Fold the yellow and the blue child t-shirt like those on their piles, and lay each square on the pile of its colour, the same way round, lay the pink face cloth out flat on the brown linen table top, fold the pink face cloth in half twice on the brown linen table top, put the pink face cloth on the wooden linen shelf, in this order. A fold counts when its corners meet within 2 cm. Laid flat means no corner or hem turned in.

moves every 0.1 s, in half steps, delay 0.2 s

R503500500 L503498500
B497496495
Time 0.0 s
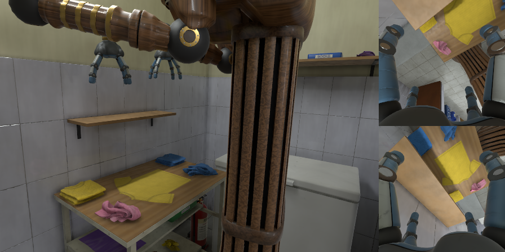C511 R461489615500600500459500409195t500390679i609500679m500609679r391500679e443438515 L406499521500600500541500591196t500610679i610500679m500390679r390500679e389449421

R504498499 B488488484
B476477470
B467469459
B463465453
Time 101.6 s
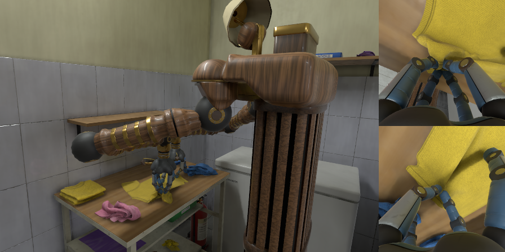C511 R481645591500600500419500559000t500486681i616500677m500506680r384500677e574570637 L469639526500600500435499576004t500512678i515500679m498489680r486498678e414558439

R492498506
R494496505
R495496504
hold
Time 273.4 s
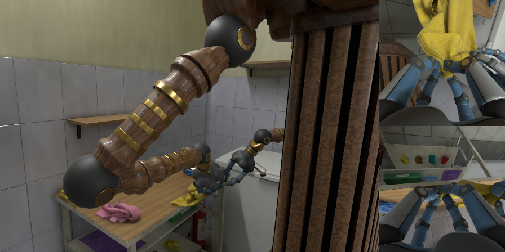C511 R551620515445583507419449472002t500491679i515501680m500512679r485500679e692542520 L529618484527578557469451582004t500512677i513500677m499489679r485501679e449553359

B503516486
B503516486
B503516487
B503515487
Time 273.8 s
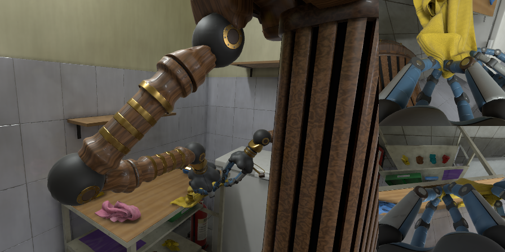C511 R549620513446583509418449476002t500491679i515501680m500512679r485500679e690542512 L525618482529578556473451583004t500512677i513500677m499489679r485501679e440553362

B503515487
B503515488
B503514489
B502513489
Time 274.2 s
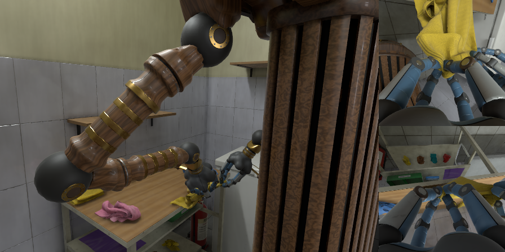C511 R547620511446583511417449479002t500491679i515500680m500512679r485500679e687542505 L522618482531578554476451584004t500512677i513500677m499489679r485501679e432553364

B502513489
B502512489
B502512490
B502511490
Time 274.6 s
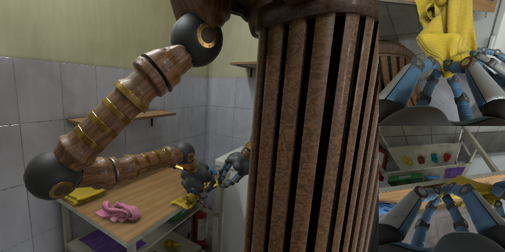C511 R545620509446583513416449482002t500491679i515500680m500512679r485500679e685542498 L519618481533578553479451585004t500512677i513500677m499489679r485501679e426553366

B502511491
B502510492
B502509492
B502508493
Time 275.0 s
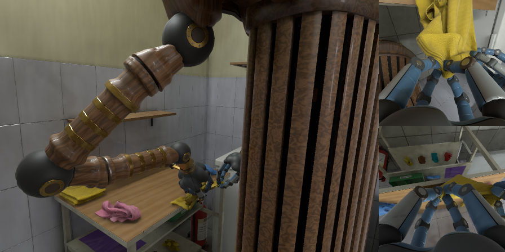C511 R543620508447583515416449484002t500491679i515500680m500512679r485500679e683542493 L516618480535578552481451585004t500512677i513500677m499489679r485501679e420553368

B501508494
B501507494
B501506494
B501505495
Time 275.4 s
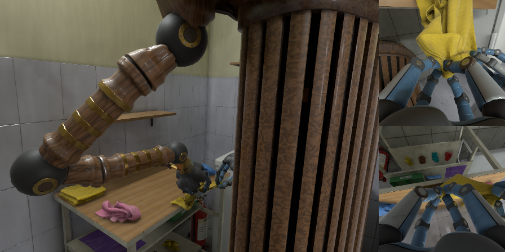C511 R542620507447583516415449486002t500491679i515500680m500512679r485500679e682542489 L515618480536578552483451585004t500512677i513500677m499489679r485501679e416553370

B501505496
B501504497
R507492487 B501503498
hold
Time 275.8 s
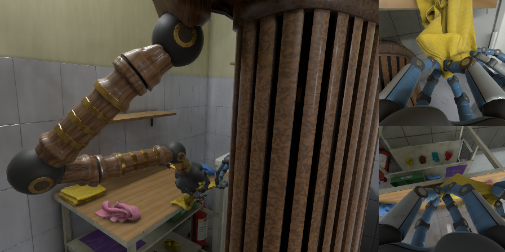C511 R541620507447583516415449487002t500491679i515500680m500512679r485500679e681542487 L513618480536578551484451586004t500512677i513500677m499489679r485501679e413553371

B500501499
hold
hold
hold
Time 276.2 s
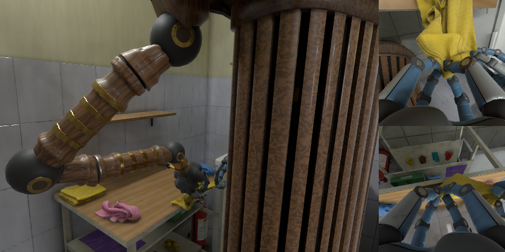C511 R541620507447583517415449487002t500491679i515500680m500512679r485500679e680542487 L513618480537578551485451586004t500512677i513500677m499489679r485501679e413553372

R499498496500500500500 L499498496500500500500e498500504
Le498500504
B499501499
L500494490 B497503498
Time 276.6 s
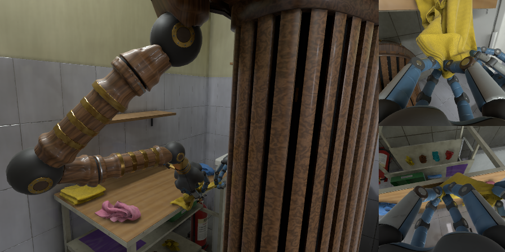C511 R540621508447583517415449487002t500491679i515500680m500512679r485500679e680543487 L513618481536578551484451586004t500512677i513500677m499489679r485501679e413554372

B496505496
B495506495
B494507495
R506492485 B494507495
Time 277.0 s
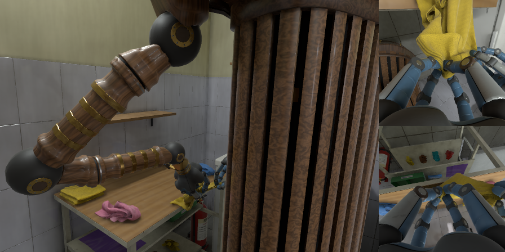C511 R541621506447583518415449488002t500491679i515500680m500512679r485500679e680543483 L513618479537578551485451586004t500512677i513500677m499489679r485501679e412554371

B494507495
B494506495
B495505496
B497504498
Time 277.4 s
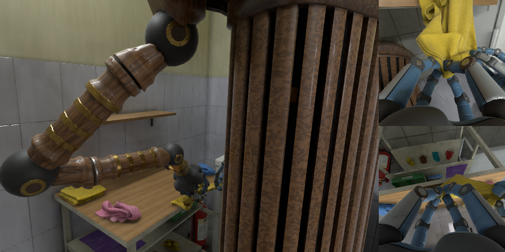C511 R541621503448583519415449489002t500491679i515500680m500512679r485500679e679543477 L513618476538578551486451586004t500512677i513500677m499489679r485501679e410554370

hold
hold
hold
hold
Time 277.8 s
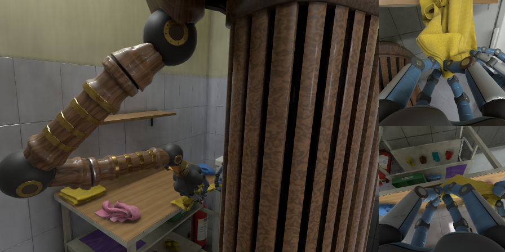C511 R540621501448583519415449490002t500491679i515500680m500512679r485500679e679543476 L512618475538578551487450586004t500512677i513500677m499489679r485501679e410554369

hold
hold
hold
R499498496500500500500 L499498496500500500500e498500504
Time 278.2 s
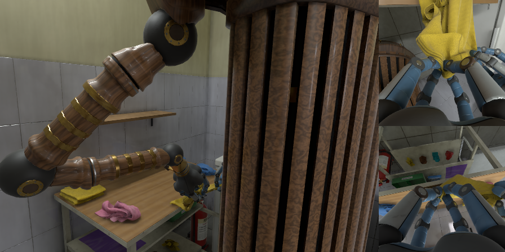C511 R540621502448583519415449490002t500491679i515500680m500512679r485500679e679543476 L513618475538578551487451586004t500512677i513500677m499489679r485501679e410554369

Le498500504
R504494489 Le495496504
Le494494502
Le494494502
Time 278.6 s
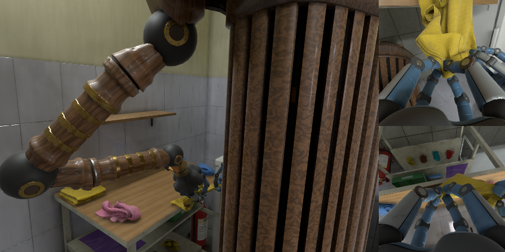C511 R540621503447583520415448489002t500491679i515500680m500512679r485500679e679544476 L513619476538577551487450586004t500512677i513500677m499489679r485501679e410555369

Le494494502
Le494494502
Le494494502
Le492496503
Le492496503
R499498496500500500500 L499498496500500500500e500498503
Le500498503
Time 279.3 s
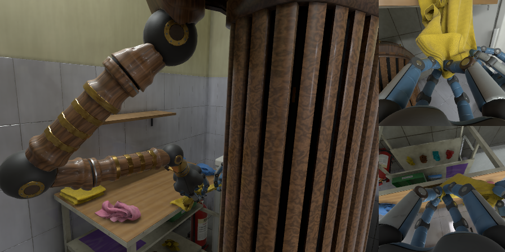C511 R540621503447583520415448489002t500491679i515500680m500512679r485500679e679544476 L513619476538577551487450586004t500512677i513500677m499489679r485501679e410555369

Le497496502
Le495496504
Le495496504
Le495496504
Le495494504
Le495494504
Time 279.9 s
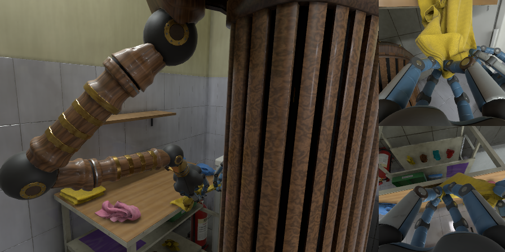C511 R539622504447582521415448489002t500491679i515500680m500512679r485500679e678545476 L513619477538577551486450586004t500512677i513500677m499489679r485501679e411555369

Le495496504
Le497496502 B499502500
Le497494502 B498503500
Le495494504 B498504500
Le495494504 B498505500
Le495496504 B497506500
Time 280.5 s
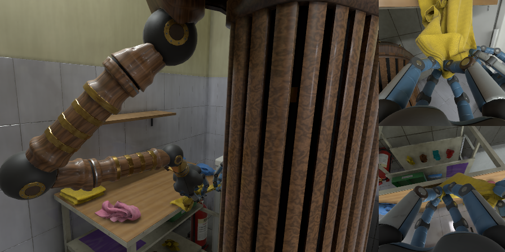C511 R539622503447582521415448489002t500491679i515500680m500512679r485500679e677545475 L512619476538577551486450586004t500512677i513500677m499489679r485501679e410555368

Le496496501 B496506500
Le494494502 B496507500
R506492485 L502494486e494494502 B496509500
Le494494502 B495510500
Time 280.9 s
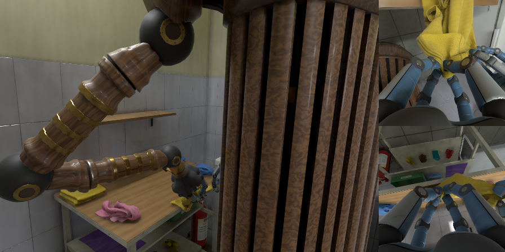C511 R537622501447582521415448489002t500491679i515500680m500512679r485500679e675545472 L510619474537577551486450585004t500512677i513500677m499489679r485501679e408556366

Le494494502 B494510500
Le492492503 B494511500
Le492492503 B494512500
Le492492503 B494512499
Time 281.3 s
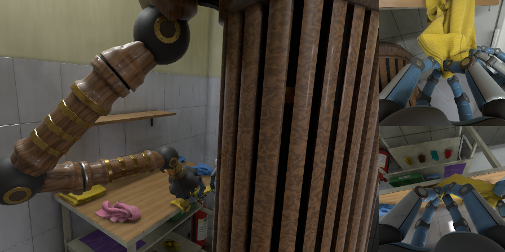C511 R534622497447582521415448489002t500491679i515500680m500512679r485500679e673545468 L508619470538577551486450585004t500513677i513500677m499489679r485501679e406556362

Le492492503 B493512499
Le492492503 B493513500
Le492492503 B493514500
Le492492503 B493514500
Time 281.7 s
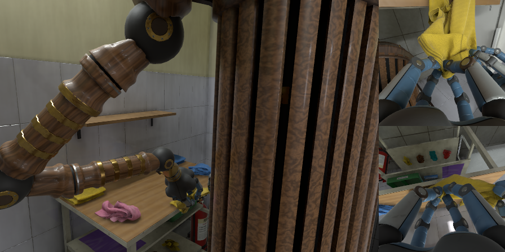C511 R531622492447582521415448490002t500491679i515500680m500512679r485500679e669545462 L504619466538577551486450585004t500513677i513500677m499489679r485501679e402556357

Le492492503 B492515500
Le492492503 B492515500
Le492492503 B492515500
Le492492503 B492515500
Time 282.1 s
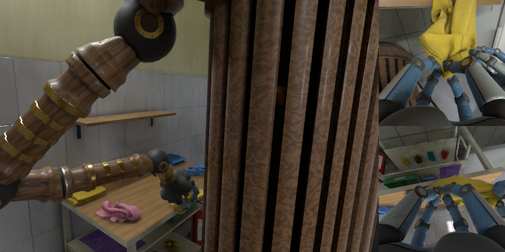C511 R527622486447582521415448490002t500491679i515500680m500512679r485500679e665545456 L500619460538577551486450585004t500513677i513500677m499489679r485501679e398556351

Le492492503 B492515500
Le492492503 B493515500
Le491492502 B493515500
Le491492502 B492514500
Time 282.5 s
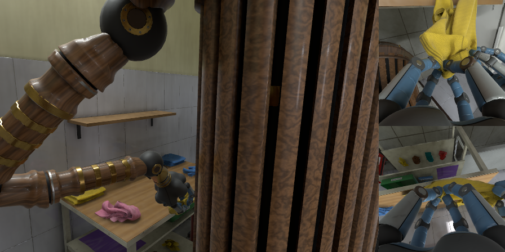C511 R523622480448582521415448490002t500491679i515500680m500512679r485500679e661544450 L496619454538577551486450585004t500513677i513500677m499489679r485501679e393556345

Le491492502 B492514500
Le491492502 B493514500
Le491492502 B493514500
Le491492502 B493513500
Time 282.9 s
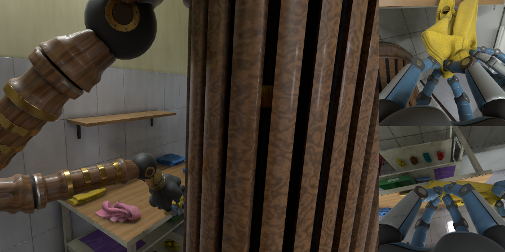C511 R519622474448582521415449490002t500491679i515500680m500512679r485500679e657544445 L492619448538577551486450585004t500513677i513501677m499490679r485501679e389556340

Le491492502 B494513500
Le491492502 B494512500
Le491492502 B494511500
Le491492502 B494510500
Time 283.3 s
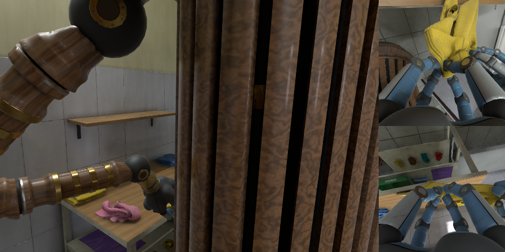C511 R515622469448583521415449490002t500491679i515500680m500512679r485500679e653544440 L488619443538577551486450585004t500513677i513501677m499490679r485501679e385556335

Le491492502 B495510500
Le491492502 B495509500
Le491490502 B496508500
Le491490502 B496507500
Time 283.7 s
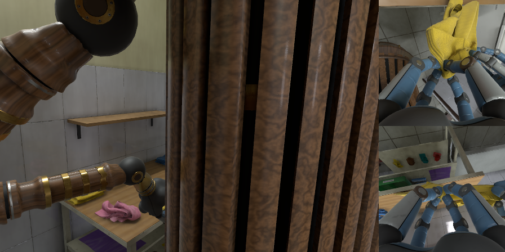C511 R512622465448583521415449490002t500491679i515500680m500512679r485500679e650544436 L485619439538577551486450585004t500513677i513501677m499490679r485502679e383556331

Le491490502 B497507500
Le491490502 B497506500
Le491490502 B498504500
Lm501534473e491490502 B498503500
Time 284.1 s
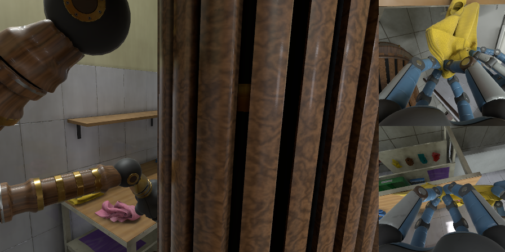C511 R510622462448583521415449490002t500491679i515500680m500512679r485500679e648544433 L483620436538577551486450585004t500513677i513501677m499490679r485502679e381556328

Le491490502
Le491490502 B499501500
Lt500479486e491490502
Le491490502
